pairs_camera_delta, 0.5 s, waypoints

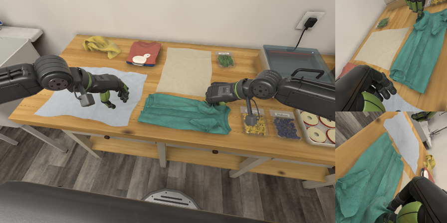R 180 -29 631, 7 25 96, -98 -18 12, 0, tips 13 41 125, 16 53 126, 6 45 63, -10 43 56, -22 42 51. L -177 -33 564, 1 55 83, -73 57 -37, 29, tips 15 -25 124, 21 -69 125, 4 -68 125, -12 -69 122, -27 -71 109. Base. Head 8 56. Camera 1426, 0 -55 -83

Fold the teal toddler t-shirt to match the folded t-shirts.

R: position x=-9 y=+27 z=-5 rotation rx=-7.3 ry=-1.3 rz=+0.8 thumb thumb_x=+8 thumb_y=+44 thumb_z=-27 index index_x=+10 index_y=-44 index_z=-30 middle middle_x=+0 middle_y=+0 middle_z=+0 ring ring_x=+0 ring_y=+0 ring_z=+0 little little_x=+0 little_y=+0 little_z=+0 | L: grip=+1 thumb thumb_x=+0 thumb_y=+0 thumb_z=+0 index index_x=+0 index_y=+0 index_z=+0 middle middle_x=+0 middle_y=+0 middle_z=+0 ring ring_x=+0 ring_y=+0 ring_z=+0 little little_x=+0 little_y=+0 little_z=+0 | head pan=-0.1 tilt=+0.0
